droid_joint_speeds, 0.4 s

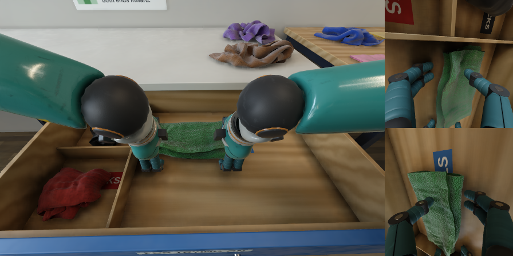R joints 57 37 -81 103 29 -72 -94, 436 -87 717, 43 2 -90, -90 -2 -43, 58, tips 0 -38 145, 12 37 146, -12 37 147. L joints 69 37 -95 103 -146 68 101, 435 93 717, 43 2 -90, 90 2 43, 59, tips 0 38 145, 12 -37 147, -12 -37 146. Torso joints 485. Base. Head 0 46. Camera 189 0 1043, 70 0 -72, 0 -100 0

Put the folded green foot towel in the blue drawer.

[0.09, 0.05, 0.06, 0.08, 0.24, -0.10, -0.07, 0.54, 0.000, 0.000, 0.000, 0.000, 0.000, 0.000, 0.000, 0.000, 0.000, 0.10, 0.07, 0.05, 0.10, 0.22, 0.04, -0.07, 0.54, 0.000, 0.000, 0.000, 0.000, 0.000, 0.000, 0.000, 0.000, 0.000, -0.001, 0.000, 0.000, 0.000, 0.00, 0.00]
